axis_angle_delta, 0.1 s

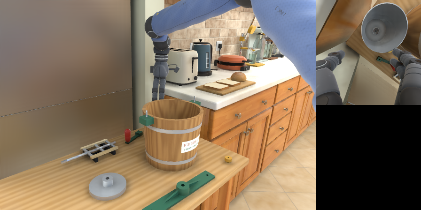R 661 -947 173, 0 1 -100, -23 97 1, 128, tips 0 -76 177, 15 75 178, -15 74 178. Base. Camera 290 38 513, 34 -88 -34, -93 -37 2

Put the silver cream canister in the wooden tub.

position: -1.0 0.3 3.3; rotation: 0.01 0.01 1.00 13.4; gripper: 12.8; thumb: 0.0 0.0 0.0; index: 0.0 -0.1 0.0; middle: 0.0 0.0 0.0
base: 0.0 0.0 0.0
